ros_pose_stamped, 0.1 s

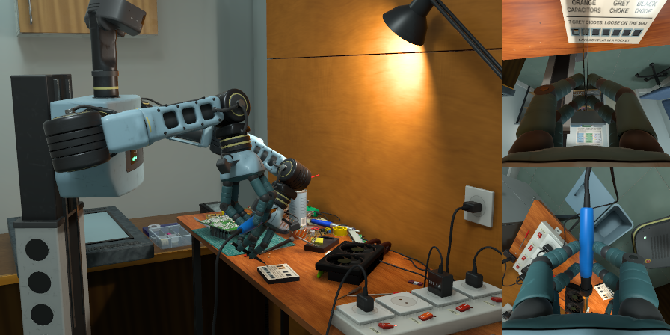R 420 -354 227, 21 -17 -96, -92 31 -25, 13, tips 19 -14 131, 19 15 130, -19 15 130, -19 -15 130. L 398 -62 71, -55 -17 -82, 30 -96 0, 3, tips 19 9 131, 19 -10 131, -19 -8 131, -19 8 130. Base. Camera 437 -1431 517, -2 98 -17, 100 1 -1
right_pose: {position: {x: 0.4197, y: -0.3536, z: 0.2269}, orientation: {x: -0.572, y: 0.809, z: -0.130, w: 0.039}}
right_gripper: {position: 0.0129}
right_thumb: {thumb_x: 0.0192, thumb_y: -0.0140, thumb_z: 0.1307}
right_index: {index_x: 0.0186, index_y: 0.0151, index_z: 0.1305}
right_middle: {middle_x: -0.0186, middle_y: 0.0154, middle_z: 0.1304}
right_ring: {ring_x: -0.0186, ring_y: -0.0154, ring_z: 0.1300}
left_pose: {position: {x: 0.3984, y: -0.0617, z: 0.0711}, orientation: {x: 0.943, y: 0.143, z: -0.298, w: 0.045}}
left_gripper: {position: 0.0028}
left_thumb: {thumb_x: 0.0186, thumb_y: 0.0088, thumb_z: 0.1315}
left_index: {index_x: 0.0186, index_y: -0.0102, index_z: 0.1313}
left_middle: {middle_x: -0.0186, middle_y: -0.0081, middle_z: 0.1306}
left_ring: {ring_x: -0.0186, ring_y: 0.0078, ring_z: 0.1302}
base: {forward: 0.0000, left: 0.0000, turn_left: 0.000}

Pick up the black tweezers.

right_pose: {position: {x: 0.4196, y: -0.3533, z: 0.2273}, orientation: {x: -0.572, y: 0.809, z: -0.130, w: 0.038}}
right_gripper: {position: 0.0000}
right_thumb: {thumb_x: 0.0189, thumb_y: 0.0102, thumb_z: 0.1184}
right_index: {index_x: 0.0176, index_y: -0.0241, index_z: 0.1024}
right_middle: {middle_x: -0.0186, middle_y: -0.0237, middle_z: 0.1044}
right_ring: {ring_x: -0.0196, ring_y: 0.0236, ring_z: 0.1000}
left_pose: {position: {x: 0.3955, y: -0.0627, z: 0.0670}, orientation: {x: 0.943, y: 0.143, z: -0.298, w: 0.045}}
left_gripper: {position: 0.0000}
left_thumb: {thumb_x: 0.0186, thumb_y: 0.0080, thumb_z: 0.1310}
left_index: {index_x: 0.0186, index_y: -0.0082, index_z: 0.1305}
left_middle: {middle_x: -0.0186, middle_y: -0.0010, middle_z: 0.1276}
left_ring: {ring_x: -0.0186, ring_y: 0.0009, ring_z: 0.1274}
